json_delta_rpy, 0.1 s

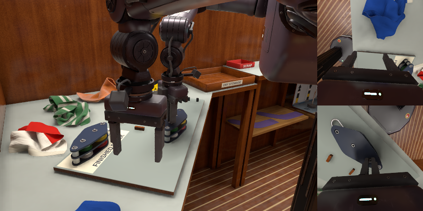R 390 32 81, 0 0 -100, -72 70 0, 7. L 385 347 147, 0 0 -100, 100 1 0, 79. Base. Camera 223 737 416, 27 -89 -37, -96 -29 0

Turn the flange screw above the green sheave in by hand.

{"right": {"position": {"x": 0.8, "y": -0.4, "z": -0.1}, "rotation": {"roll": 0.1, "pitch": -0.1, "yaw": -2.3}, "grip": 0.20}}
